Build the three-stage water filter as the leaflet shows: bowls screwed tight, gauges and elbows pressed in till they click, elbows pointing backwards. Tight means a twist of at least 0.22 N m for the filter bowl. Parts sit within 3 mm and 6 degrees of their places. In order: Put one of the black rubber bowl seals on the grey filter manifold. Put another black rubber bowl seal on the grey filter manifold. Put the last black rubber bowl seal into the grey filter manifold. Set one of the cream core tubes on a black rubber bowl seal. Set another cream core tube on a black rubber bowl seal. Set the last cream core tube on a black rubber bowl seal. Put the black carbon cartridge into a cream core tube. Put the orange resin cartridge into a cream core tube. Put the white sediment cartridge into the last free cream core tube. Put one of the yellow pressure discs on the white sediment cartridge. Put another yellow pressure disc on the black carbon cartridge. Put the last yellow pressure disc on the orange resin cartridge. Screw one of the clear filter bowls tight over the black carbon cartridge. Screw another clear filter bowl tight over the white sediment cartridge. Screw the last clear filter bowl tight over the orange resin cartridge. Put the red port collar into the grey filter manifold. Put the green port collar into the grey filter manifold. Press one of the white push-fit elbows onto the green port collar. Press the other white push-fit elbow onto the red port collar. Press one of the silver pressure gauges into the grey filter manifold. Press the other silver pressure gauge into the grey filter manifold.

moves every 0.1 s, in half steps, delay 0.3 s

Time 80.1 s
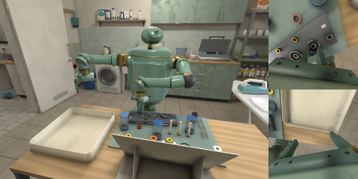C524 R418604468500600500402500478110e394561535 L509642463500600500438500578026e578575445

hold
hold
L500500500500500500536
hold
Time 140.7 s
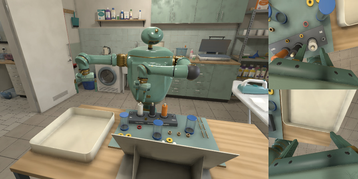C524 R417604468500600500402500478110e394561535 L507616460490599489423500564047e582560444

L460528407497574505500
L460530407496574507500
L461532409496574507500
L464544416497568505500
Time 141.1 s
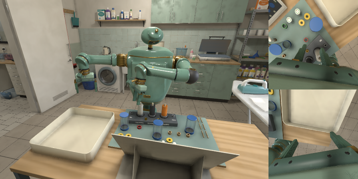C524 R417604468500600500402500478110e394561535 L500613445484598493457499590047e580569444

L468562425499558506500
L477580448499542506500
L490596473497524503500
L496594489
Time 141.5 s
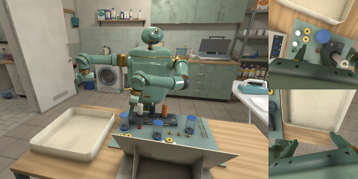C524 R418604468500600500402500478110e394561535 L491621423478598505516499599047e569579448

L499578496
L498550500
L500522502498500500500
hold
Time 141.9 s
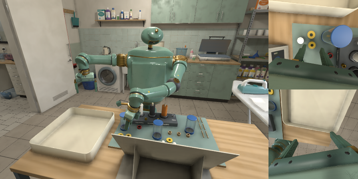C524 R417604468500600500402500478110e394561535 L488638416478597510537499593047e559586453

L500500500
hold
hold
L504520501
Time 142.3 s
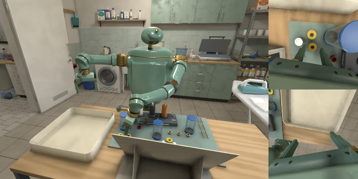C524 R417604468500600500402500478110e394561535 L488646415478597509537500593047e558589455

L506538499
L504540499
L500528498
L500516500
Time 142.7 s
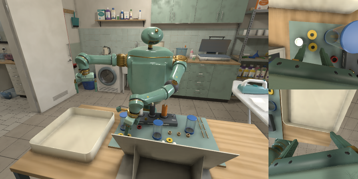C524 R417604468500600500402500478110e394561535 L488648415478597509537500593047e557589455

hold
hold
hold
L502498500500500500483
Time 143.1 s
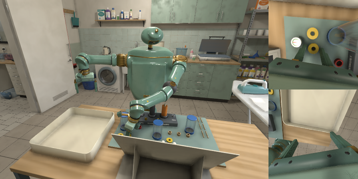C524 R417604468500600500402500478110e394561535 L489655415478597509537500593047e555592457

hold
hold
L500500502
L500486502
L500462500
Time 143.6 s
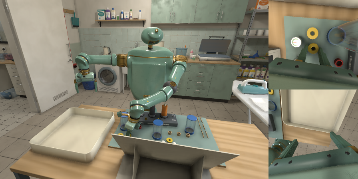C524 R417604468500600500402500478110e394561535 L489655415478597509537500593035e556592457

L502436500
L503416505
L505404513
L510404527
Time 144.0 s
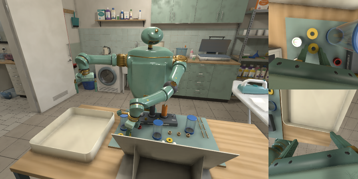C524 R417604468500600500402500478110e394561535 L488651415478597509537500593035e557591456

L514414546
L518430566e552478479
L525450581e555484482
L528468593
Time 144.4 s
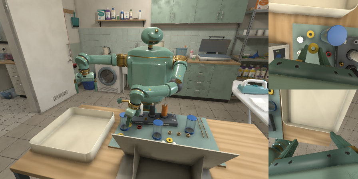C524 R417604468500600500402500478110e394561535 L489632418477597508537501593035e563585451

L529482597
L529488601
L529492601
L529492601
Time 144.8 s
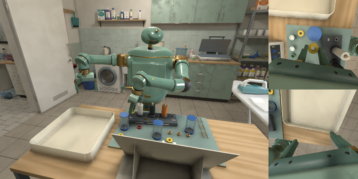C524 R417604468500600500402501478110e394561535 L493621431477597508536501593035e575583447

L525492588e517496498
L521494570
L514498546
L505500522500500500500
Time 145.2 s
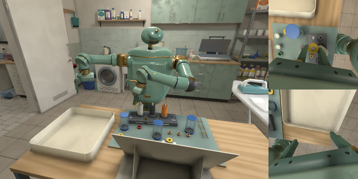C524 R417604468500600500402501478110e394561535 L500618455477597508537501593035e583581446

hold
hold
hold
L520504492
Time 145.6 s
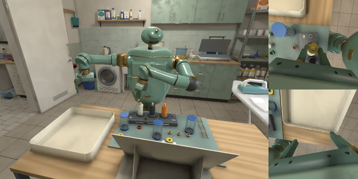C524 R417604468500600500402500478110e394561535 L503617465477597509537500593035e584581446

L538512486
L534516487
L518518494
L504520499
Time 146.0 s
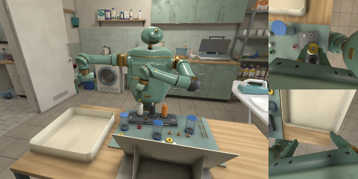C524 R417604468500600500402500478110e394561535 L505618464477597509537500593035e586581446

L498522502
L498522502
L500520502
L500512500
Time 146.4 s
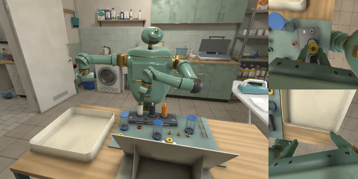C524 R417604468500600500402500478110e394561535 L509622463477597509537500593035e591584446

L500508500
hold
hold
R515492489500500500460 L500508500500500498510
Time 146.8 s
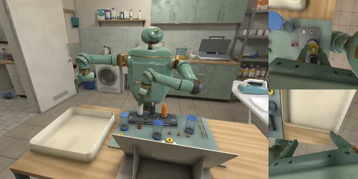C524 R418604468500600500402500478110e394561535 L509625463477597509537500593035e591587447

R532488475500502500460 L500504500
R553502457500502500460 L505482497498498500500e500492498
R568518444500502500480 L515456495498494500500
R575526439 L544452485498484498500
R578528438498502500500 L574460474497474493500
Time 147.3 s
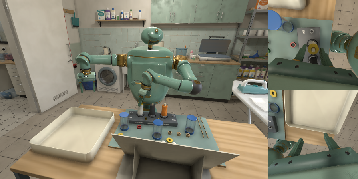C524 R422603464500600500402500479065e395560531 L509625463478597509537500593045e591587447

R580526438498504500500 L591478467498468491500
R580528438 L598492465500464492500e591476514
R578528438498502500500 L600498465500464492500e591486523
R577528440498502500500 L600500465500464490500
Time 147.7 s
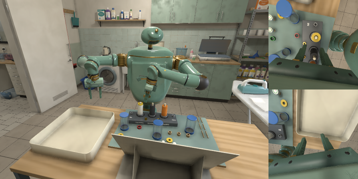C524 R436608453500600501402501480050e401560515 L517617460479598505526501597045e599578446

R577526440498502500500 L600500467500464490500
R578528438498502500500 L602498466502464490500
R575534441498502500500 L600498465502464490500
R570544442498502502500 L600498465502462490500
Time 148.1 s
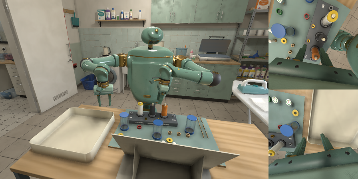C524 R455615438501600501402501483050e411562498 L541616451485599499496500600045e618574450

R563558449498502502500 L600498467502464490500
R553572457498502500500 L599500469504464491500
R540584468 L600498467504464491500
R525590479 L595498468504466493500
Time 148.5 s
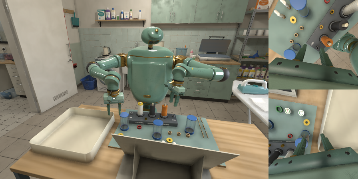C524 R470623425500600501401500484050e426566484 L563615443492600497469500595045e636570459

R512578490 L577498476504472493500
R503560497 L557498482501478494500
R498532500 L531498491501488496500
hold
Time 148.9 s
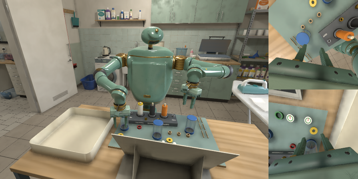C524 R478641419501600501401501485050e438576478 L584615436498600499445499584045e648567470

hold
hold
hold
R496520501
